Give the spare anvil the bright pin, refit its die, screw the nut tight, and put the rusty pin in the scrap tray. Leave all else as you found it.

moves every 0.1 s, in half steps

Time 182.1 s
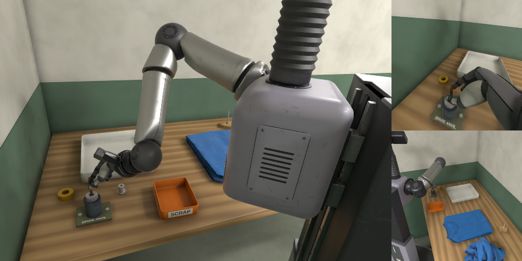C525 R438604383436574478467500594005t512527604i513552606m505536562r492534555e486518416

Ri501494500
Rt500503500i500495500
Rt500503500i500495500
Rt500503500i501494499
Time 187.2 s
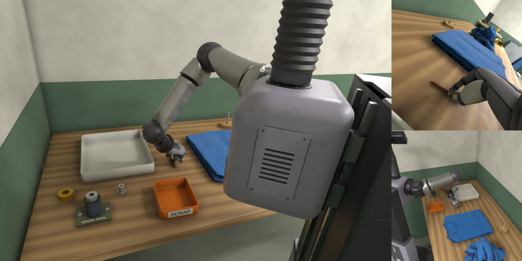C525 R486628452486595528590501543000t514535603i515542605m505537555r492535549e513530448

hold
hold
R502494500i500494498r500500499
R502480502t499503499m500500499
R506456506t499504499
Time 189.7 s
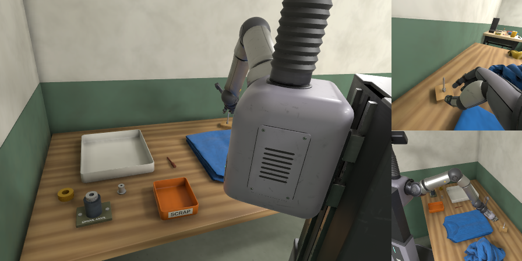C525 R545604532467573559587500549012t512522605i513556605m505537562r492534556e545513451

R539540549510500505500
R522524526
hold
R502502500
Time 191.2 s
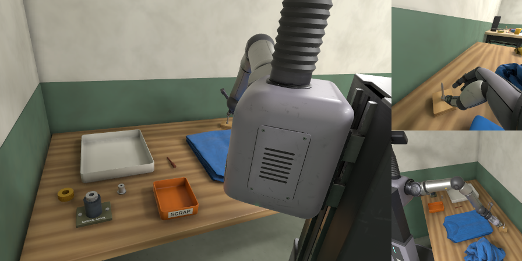C525 R550611539465570562587500549012t512522605i513556605m505537562r492534556e551522454

R501536512
R501548518
R496550522
R490544523
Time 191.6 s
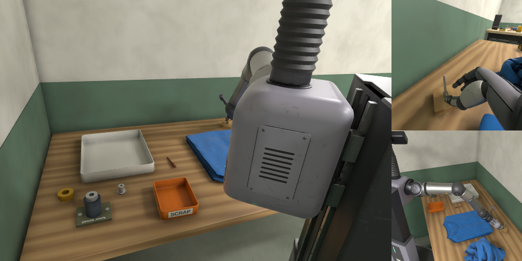C525 R550619542465570562587500549012t512522605i513556605m505537562r492534556e554531456

R486534521500498500500
R493522518
R497510512500500500500
R499504508
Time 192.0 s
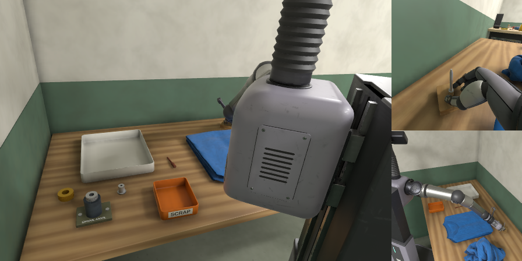C525 R548623546465571562587500549012t512522605i513556605m505537562r492534556e560542455

hold
hold
hold
Rt500505500i500496500
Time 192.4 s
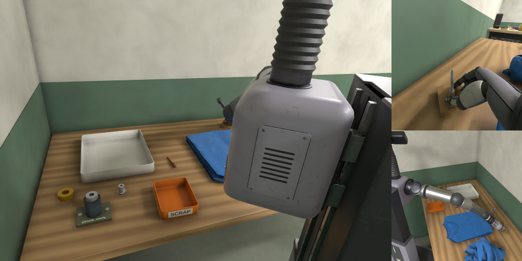C525 R548624546465570562587500549012t513522605i513556605m505537562r492534556e563545454

Ri500495500
Rt500505500i500495500
Rt500505500i501495500
Rt500505500i501495500
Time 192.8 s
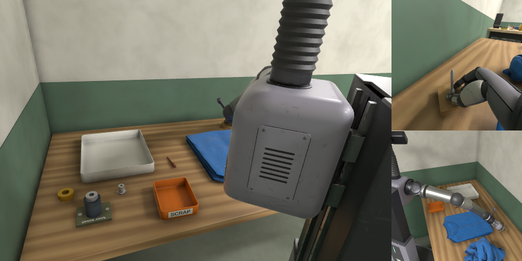C525 R548624546465570562587500549003t513528605i513551606m505537562r492534556e563545454

Rt499505500
Rt500503499i500496499
Rt500507497i501492497m500500498r500501498
Rt501511495i502488495m500500497r500500497
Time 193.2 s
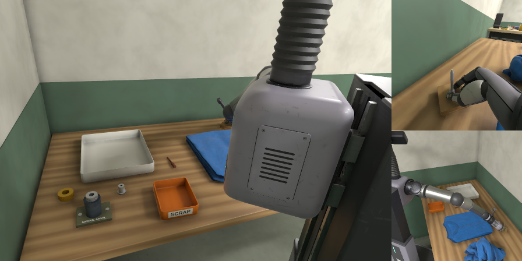C525 R548624546465570562587500549001t513529605i513549606m505537561r492534554e563545454

Rt501511496
Rt501512496i502489496m500500497r500500498
R500496496r500500498
Rm500500497r500500498
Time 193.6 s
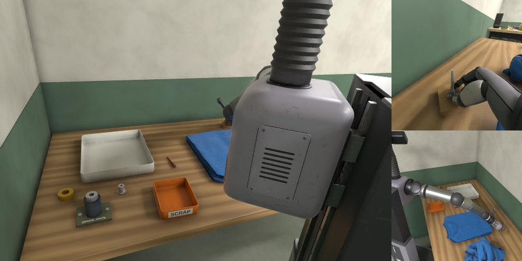C525 R548624546465570562587500549001t513530604i514549605m505537558r492534552e563545454

hold
Rm500500497r500500498
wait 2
Rt502511497m500501498r500501498
R500496496
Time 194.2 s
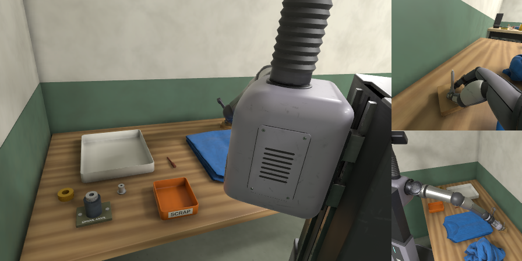C525 R548624546465570562587500549001t513530604i514549605m505537554r492534549e563545454

hold
R500494496
Rr500501499
hold
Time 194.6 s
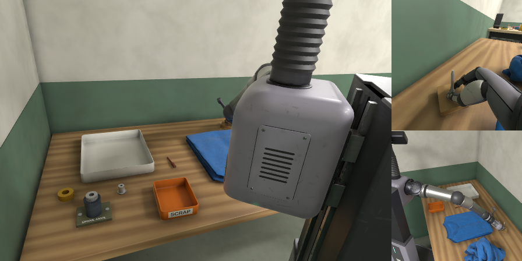C525 R548624546465570562587500549001t513530604i514549605m505538553r492535548e562544455

hold
R500494498
R498488498
R498476498
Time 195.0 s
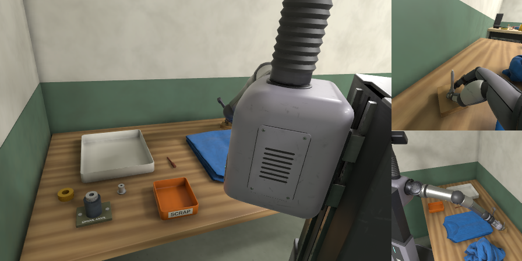C525 R548623546465570562587500549001t513530604i514549605m505538553r492536547e561542455

R496462496
R493450491500498500500t503511496
R485442483500494500500
R466444468500488500500
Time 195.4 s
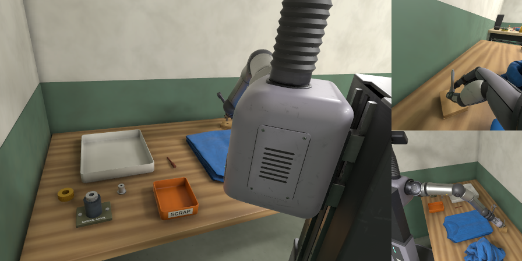C525 R547616545464570561586500550001t514530604i514549605m505538553r492536547e553532456

R445450450500480500500
R427458433500474500500
R417462422500470500500e477430480
R412468416500470500500e471438480
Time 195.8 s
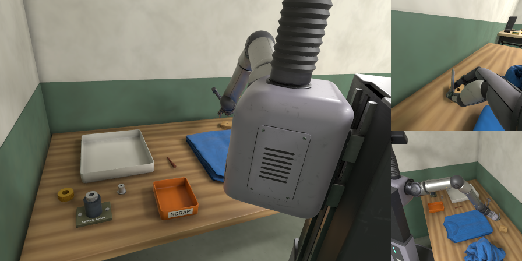C525 R535608534456570556578500562001t514530604i514549605m505538553r492536547e550518453

R412472414500470498500e459444479
R410476411500472500500e463450477
R412478410500472500500e471456478
R414480408498472500500e481464481
